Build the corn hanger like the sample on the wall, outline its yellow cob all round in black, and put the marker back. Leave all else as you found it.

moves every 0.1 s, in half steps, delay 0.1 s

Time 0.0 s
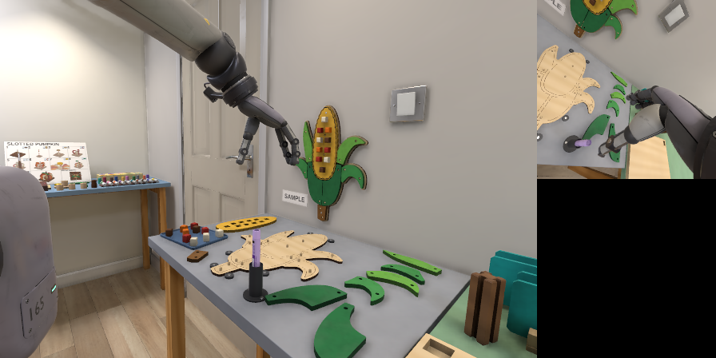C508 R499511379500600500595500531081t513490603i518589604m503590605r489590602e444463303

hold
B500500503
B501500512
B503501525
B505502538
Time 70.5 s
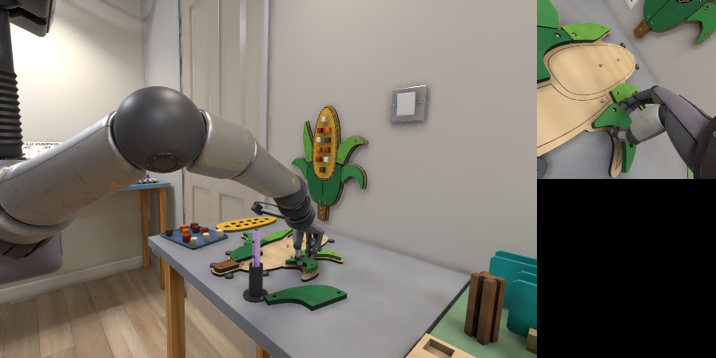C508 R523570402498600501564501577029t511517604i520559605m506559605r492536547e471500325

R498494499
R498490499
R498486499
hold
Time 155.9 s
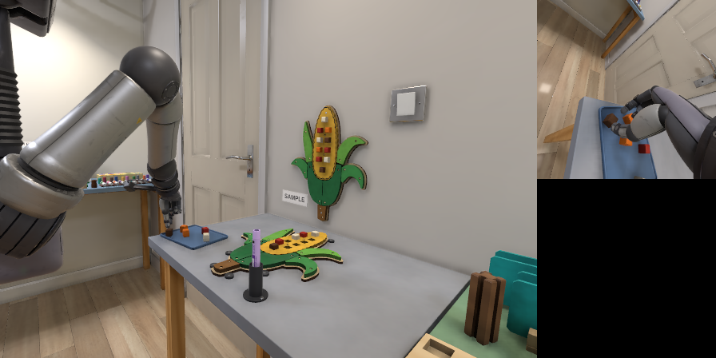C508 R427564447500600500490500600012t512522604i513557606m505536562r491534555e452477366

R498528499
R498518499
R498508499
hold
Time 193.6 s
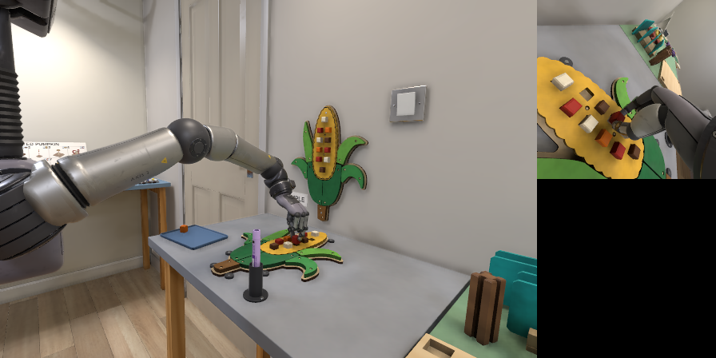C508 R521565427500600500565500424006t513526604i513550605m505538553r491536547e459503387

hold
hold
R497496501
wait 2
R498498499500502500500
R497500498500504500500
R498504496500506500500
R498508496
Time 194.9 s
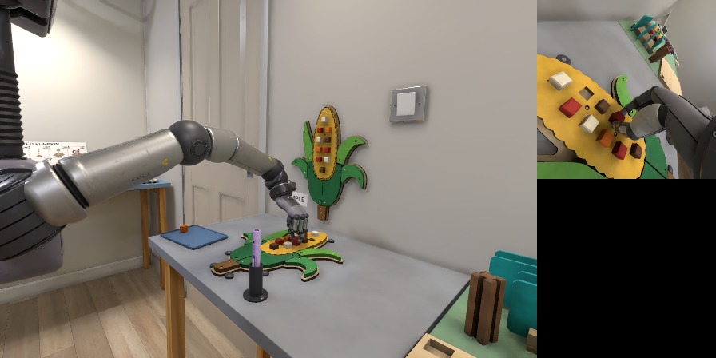C508 R521566427500600500563500422006t513526604i513550605m505538553r491536547e460504388

hold
hold
hold
Rt502513496i502488496r500501500
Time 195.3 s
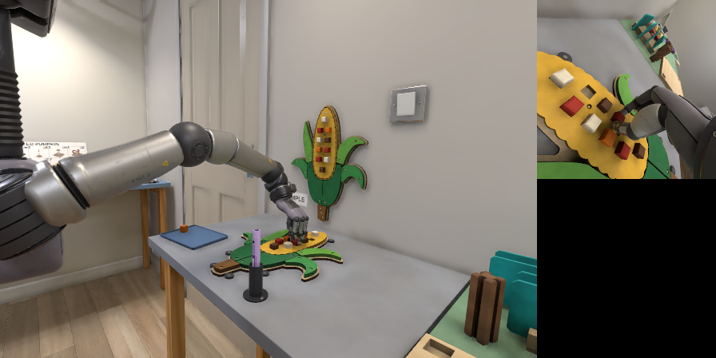C508 R521568427500600500563500422006t513526604i513550605m505538553r491536547e460504388

Rt501506498i501494498
R498496499t500499500i500501500r500499500
Rt500498500i500502500r500499500
Rt500497500i500503500
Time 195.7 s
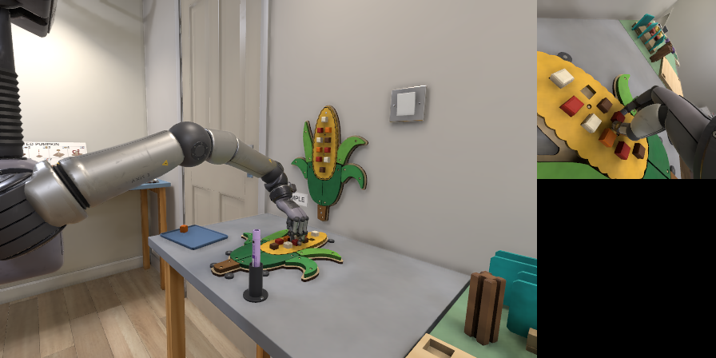C508 R521568427500600500563500422008t513524604i513552606m505538553r491536547e460504388

Rt500497500i500503500
Rm500500501
Rt500501500i499503500m500501503r500499504
Rt500501500m500499505
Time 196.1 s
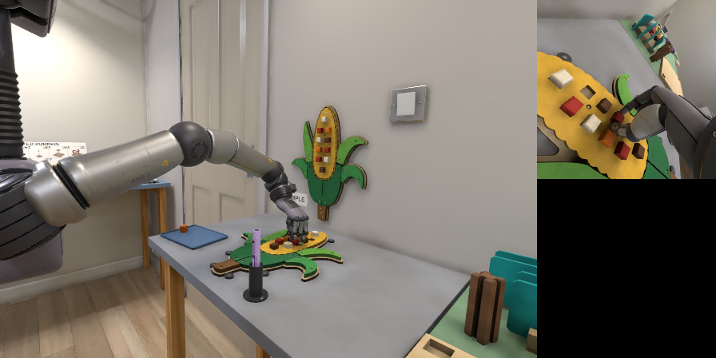C508 R521568427500600500563500422012t512522604i513555606m505538553r491535547e460504388

Ri500501500m500497505r500500505
Rm500499505r500499505
Rm500500504
hold
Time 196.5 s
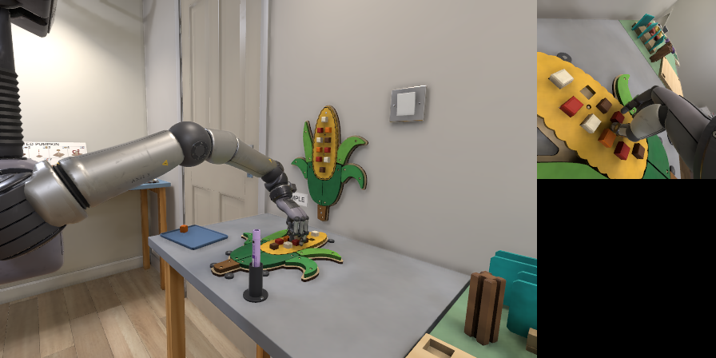C508 R521568427500600500563500422012t513523604i513557606m506536560r491534554e460504388

Rm500500502
hold
R497492501
R496474500
R486454504501494498500
R461440512501478498500
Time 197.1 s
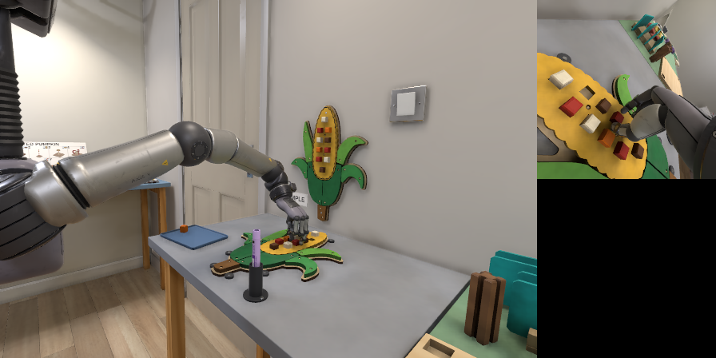C508 R521566427500600500563500422012t513523604i513557606m506536562r491533555e459504388

R430440522500460500500e466414471
R402454532500442500500e454404463
R383470537500428500500e449408460
R379484540500420500500e450420458
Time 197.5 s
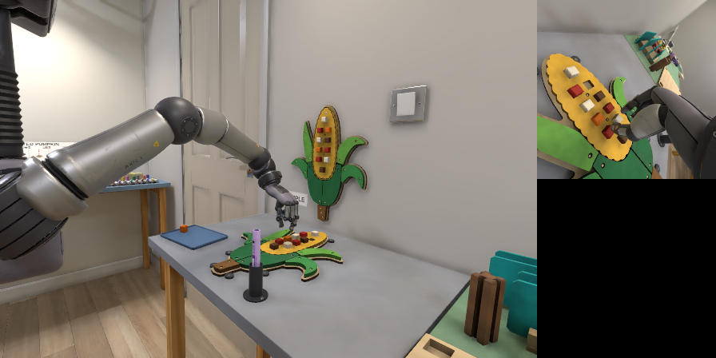C508 R511557430500600500576500435012t513523604i513557606m506536562r491533555e454491384

R380490538500416500500e455432458
R386492535500416500500e464446459
R391494535499416502500e471456458
R394496534499414502500e480466461
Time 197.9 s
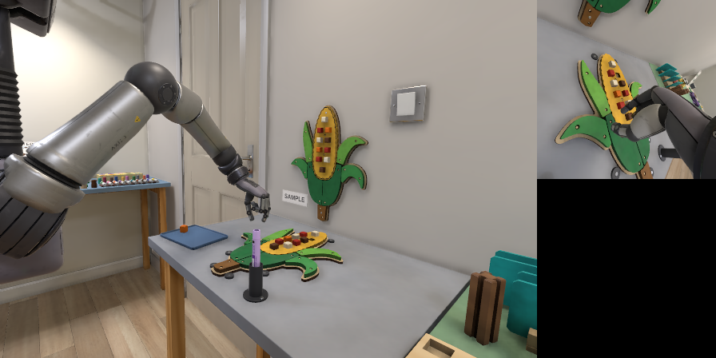C508 R492555437501600500598499479012t513523604i513557606m506536562r491533555e446479377

R395498535499414502500e486472464
R396502533500414500500e494480467
R394504532500416500500e500486472
R392508533500416500500
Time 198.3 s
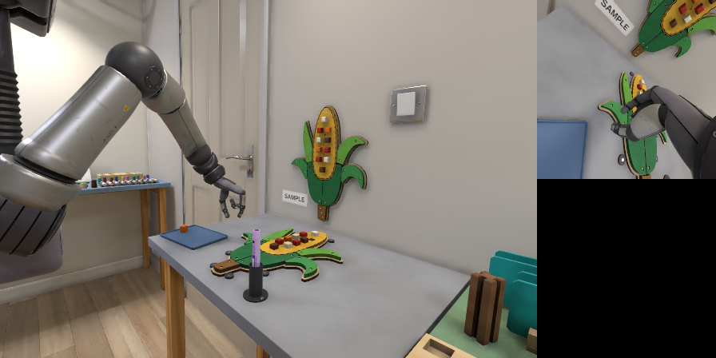C508 R474555443501600500596500529012t513523604i513557606m506536562r491533555e443473371

R388508536501416503500
R382512539499416502500
R381512541501420503500e510510510
R386516539500432500500e506514522
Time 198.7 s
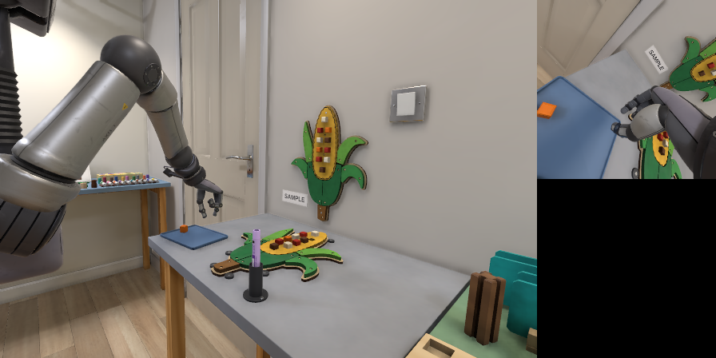C508 R455556450500600500570500572012t513523604i513557606m506536562r491533555e443472369

R401520534502446501500
R427528523500462500500
R455530514500476500500
hold
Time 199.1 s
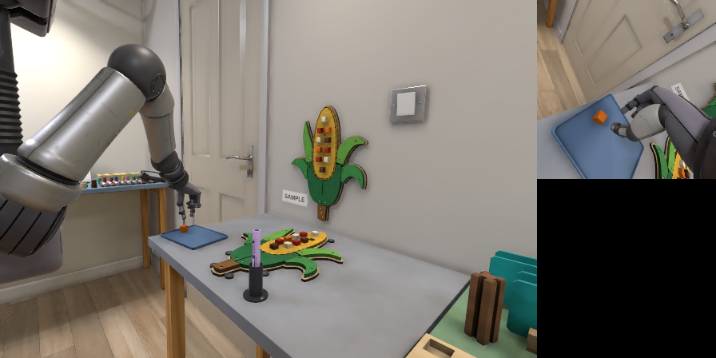C508 R438560456501600500540500591012t513523604i513557606m506536562r491533555e443475373

hold
R500502500
hold
hold
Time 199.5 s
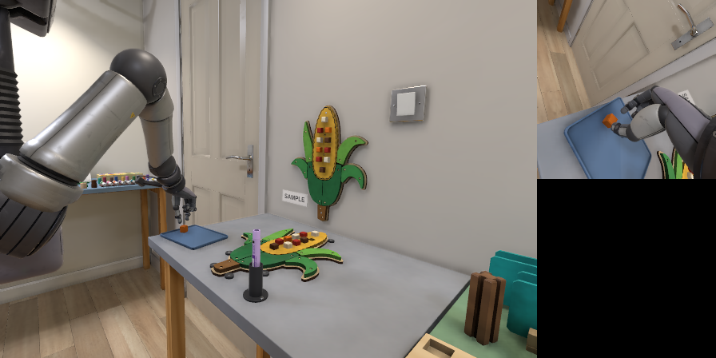C508 R435563456501600500536500593012t513523604i513557606m506536562r491533555e443475375

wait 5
R499500502
hold
hold
hold
R498510499
R498522499499498502500
R497530501
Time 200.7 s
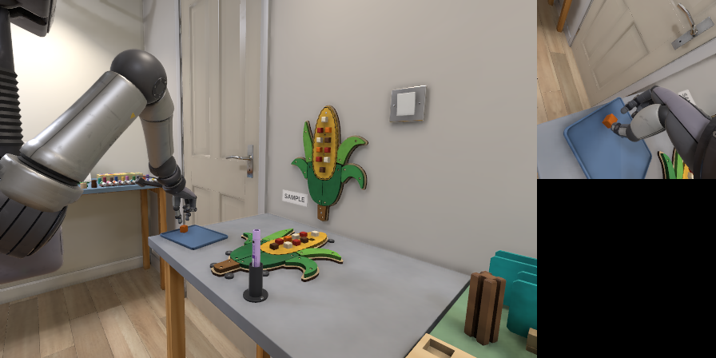C508 R435563457501600500536500593012t513523604i513557606m506536562r491533555e443476375

R497528501
R497518501
hold
hold
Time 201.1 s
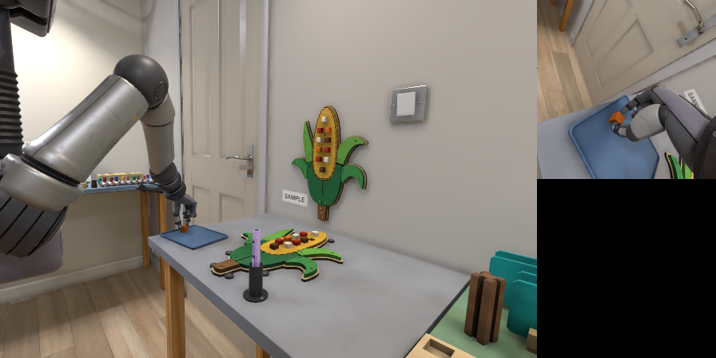C508 R435568457500600499535501594012t513523604i513557606m506536562r491533555e442477378

R500500500
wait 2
Rt500504500i500494499
hold
Rt500504500i500495500
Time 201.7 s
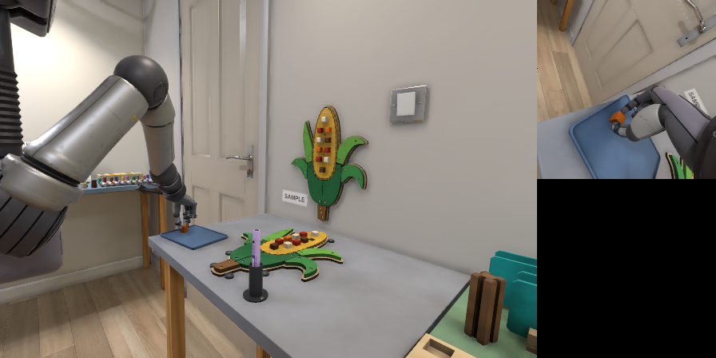C508 R435568457500600500535501594010t513523604i513555605m506536562r491533555e442477378

Rt500499500i500501500
Rt501505499i501495499m500500499
Rt501510497i502490496m500500497r500500498
Rt501514496i502487496
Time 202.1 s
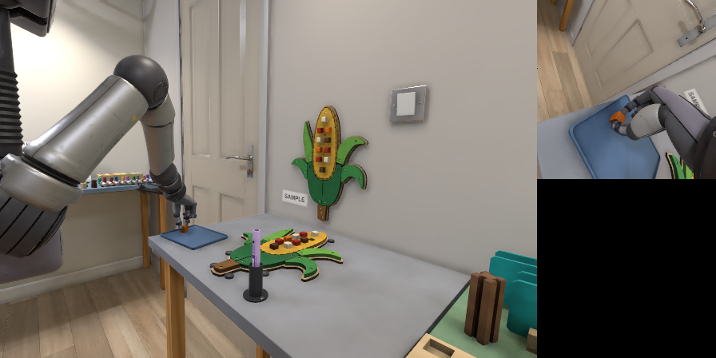C508 R435568457500600500535501594007t513525604i513552605m506536562r491533555e442477378

Ri502488496m500500497r500500497
Ri502488496m500500497
Rr500500498
Rm500500497r500500498
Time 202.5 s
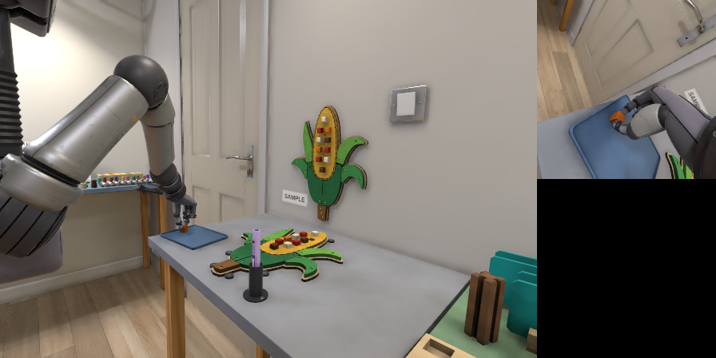C508 R435568457500600500535501594005t513527604i514551605m506537558r491533552e442477378

Rr500500498
hold
Rt502513496m500500498r500501498
R498496499
R498480499
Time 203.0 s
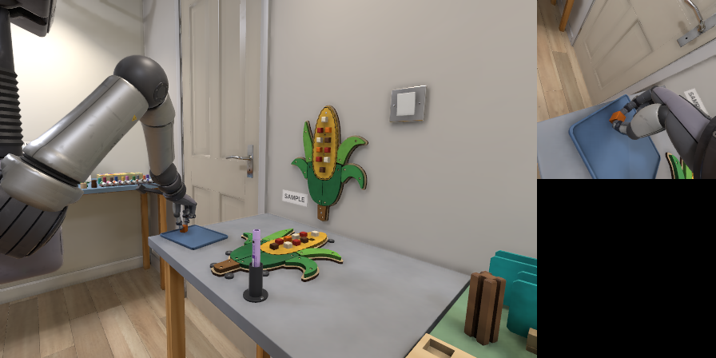C508 R435568457500600500535501594005t513527604i514551605m506537554r491534549e442477378

R503460499m500501499r500501499
R524438495501504498500
R552428490502508501500
R587440485500512500500e550502441
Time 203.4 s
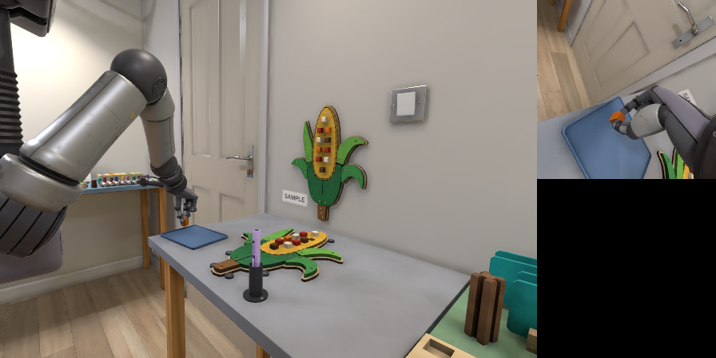C508 R437561456500600500536500593005t513527604i514551605m506538553r491535548e443475375

R613460479500514500500r500501499e559514444
R628480476500518500500e560522451
R636486475500520500500
R636490475500522500500
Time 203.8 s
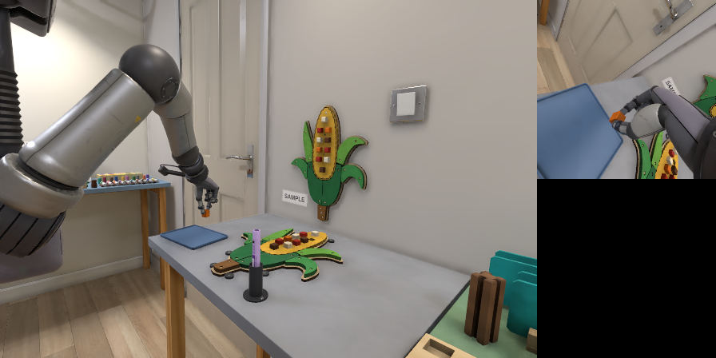C508 R456554453500600500544500590005t513527604i514551605m506538553r491536547e452477365

R637492474498522499500
R637494474498522499500
R637498474500524500500e541536477
R638502475500524500500e539540483
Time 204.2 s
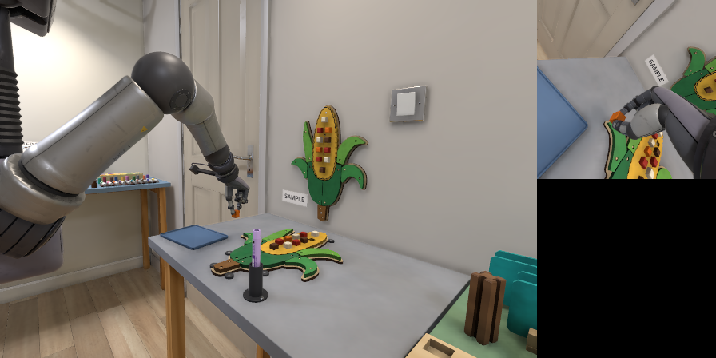C508 R480553448499600500556501583005t513527604i514551605m506538553r491536547e459481359

R638506475501524498500e537542491
R636508475499522497500e535544499
R634510475501522498500
R634512475500520500500
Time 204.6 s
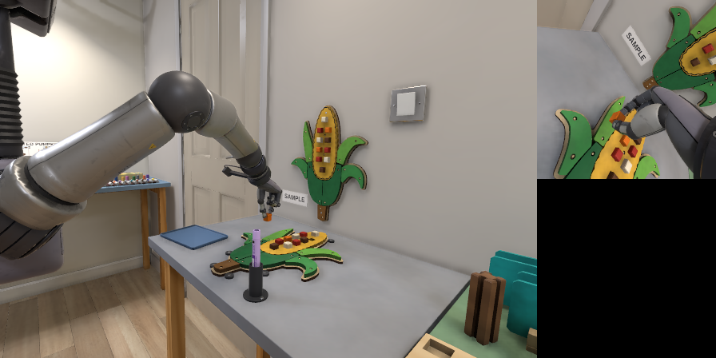C508 R504554443499600500566500575005t513527604i514551605m506538553r491536547e466488357

R633514476500520500500
R622522479500516500500
R605534481499514497500
R570542486
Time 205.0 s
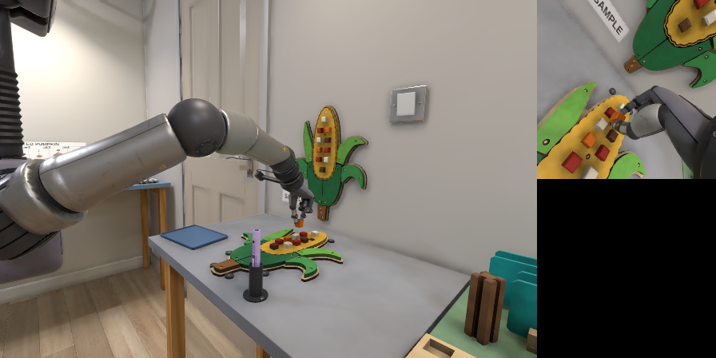C508 R526558439498600500574501567005t513527604i514551605m506538553r491536547e471498359

R536544493
R510530499501502498500
Rt503513496
hold
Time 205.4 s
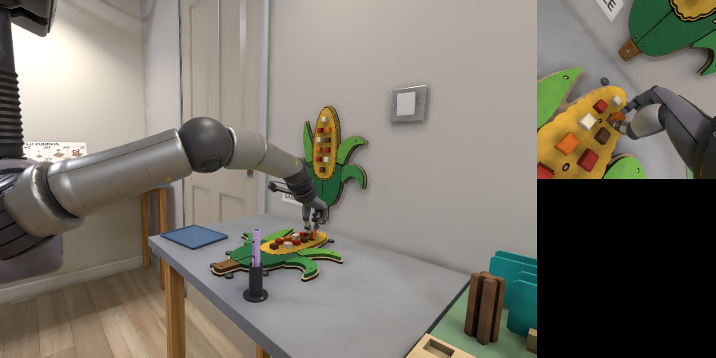C508 R533564438499600500576500565005t513527604i514551605m506538553r491536547e474504362

hold
hold
hold
hold
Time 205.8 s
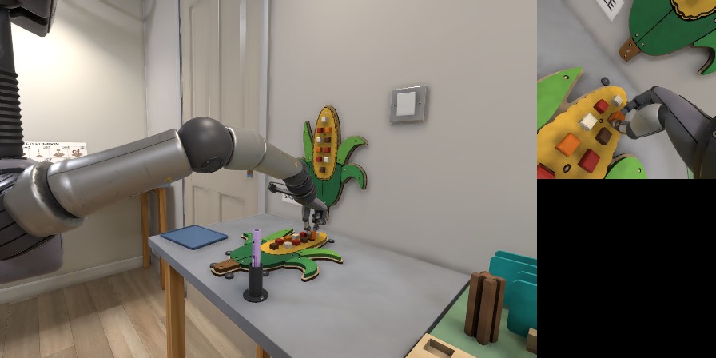C508 R533565438500600500576500565005t514527604i514551605m506538553r491536547e474504362

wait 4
R497496501500498500500
R496498502498494499500
R497500501498492499500
R497506501
R497510501
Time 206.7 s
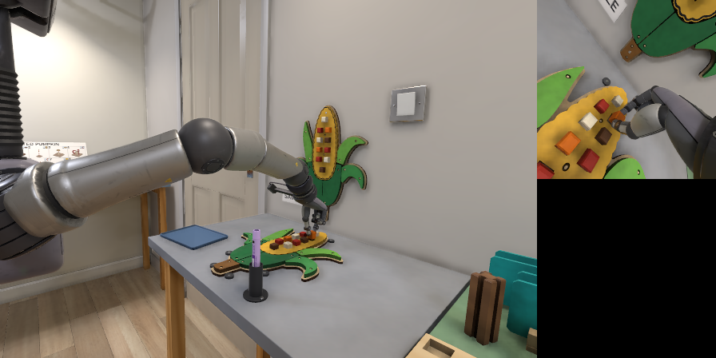C508 R533565438500600499574500567005t514527604i514551605m506538553r491536547e474505362

R497512501
R496512500
hold
hold
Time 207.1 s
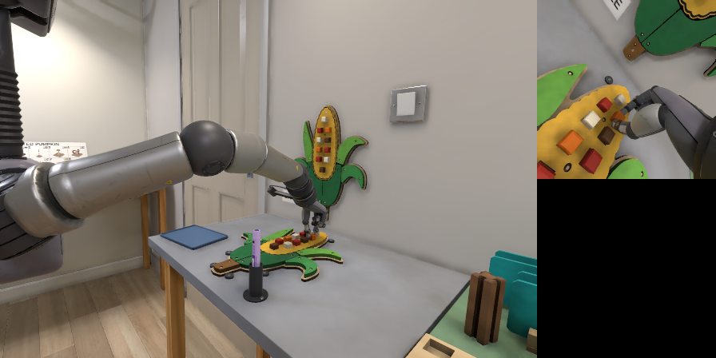C508 R533567438500600499574501567005t514527604i514551605m506538553r491536547e474506362

hold
Rt500512496i501489496
Rt500505499i500495499
Rt500499500i500501500
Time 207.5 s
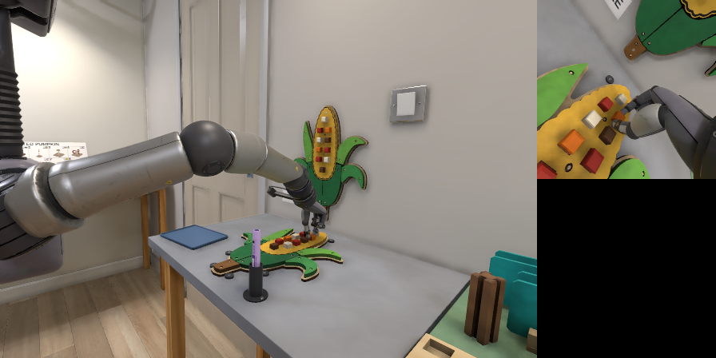C508 R533567438500600499574500567005t514527604i513551605m506538553r491536547e474506362

Rt501498500i501502500
Rt501497500i501502500
Rt500498500
Ri500501500
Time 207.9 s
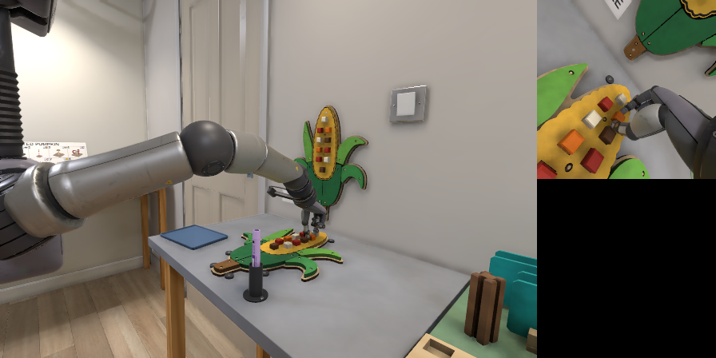C508 R533567438500600499574500567009t515524604i514554605m506538553r491536547e474506362

Rt499499500i499501500m500499504r500499504
Ri499502500m500499506
Rt499499500m500499506r500499504
Rt499499500m499500505r500499504
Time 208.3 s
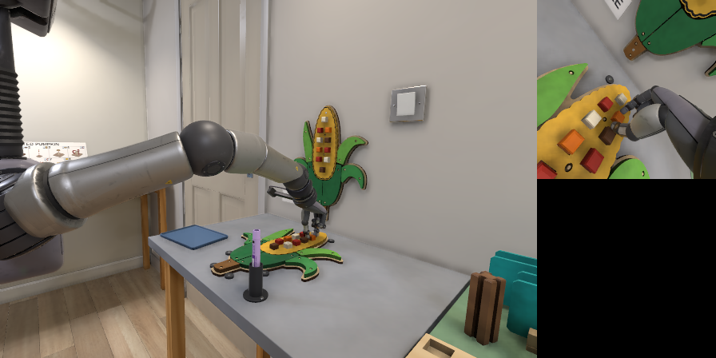C508 R533567438500600499574500567011t514523604i513556605m506536558r491535550e474506362

Rm500500502r500499504
Rm500500502
hold
R497492501
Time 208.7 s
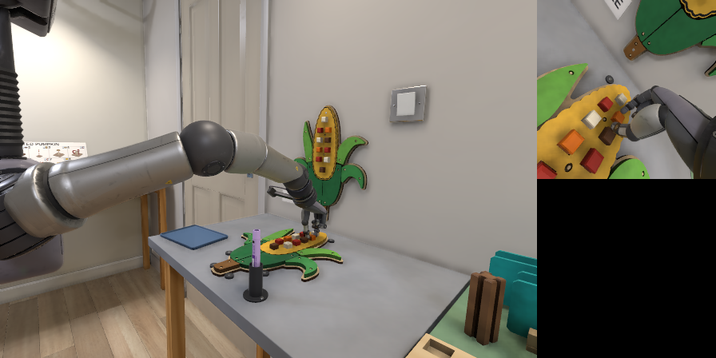C508 R533567438500600500574500567011t513523604i513556605m506536561r491534554e474506362

R497476501
R497460501
R497452501
R497456501r500500501e500494496
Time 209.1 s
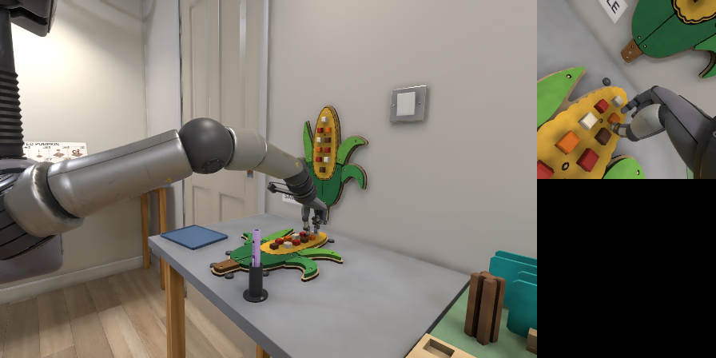C508 R533564438500600500574501567012t513522604i513556605m506536562r491534555e474505362

R497470501e500498496
hold
hold
hold
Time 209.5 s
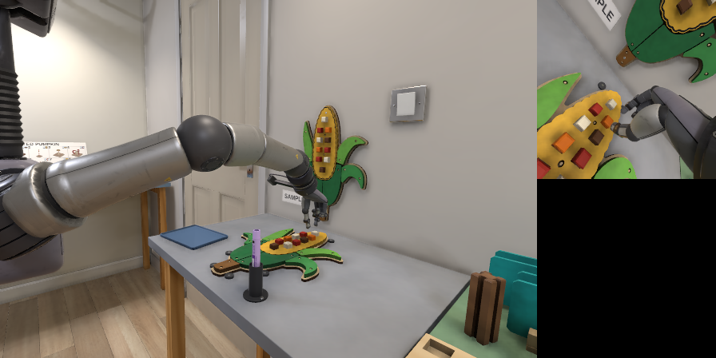C508 R533559438500600499574500567012t513522604i513556605m506536562r491534555e474504361

hold
Rt506503500i499506501m500500502
Rt527516496i499525499m499505520r500499509
Rt540532485i501545490m497530541r499510532
Rt535544471i506549481m495574532r496548544
Rt511548463i507535481m495584503r494582519
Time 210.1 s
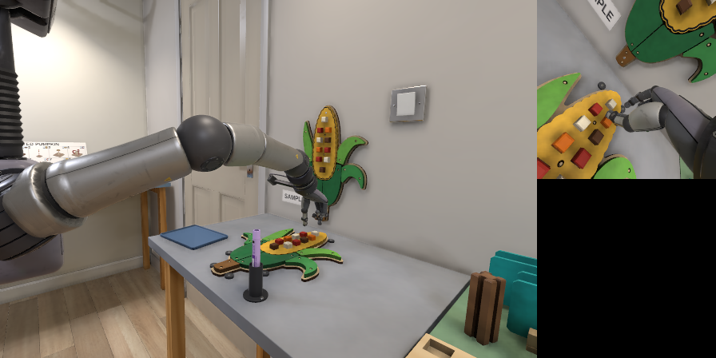C508 R533559438500600499574500567013t540536601i512582604m504542585r491533569e474504361

Rt492537471i507517488m503560482r496571496
Rt493518485i505506495m504523486r499532489
Rt495506495i503498501m503506495r500510493
Rt499500500i500482509m501490507r500499500
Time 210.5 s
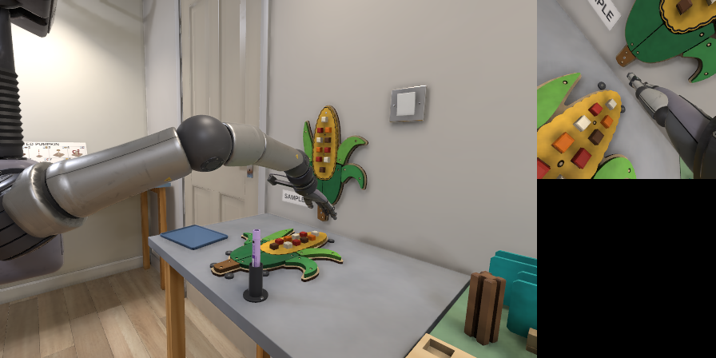C508 R533559438500600499574500567024t551585564i521616586m503626589r486613590e474504361

Rt501497502i498464508m500468512r501483507
Rt503496504i498462501m501453506r502463506
Rt504496502i499473494m501461498r502460499
Rt503498501m500479495r502472492
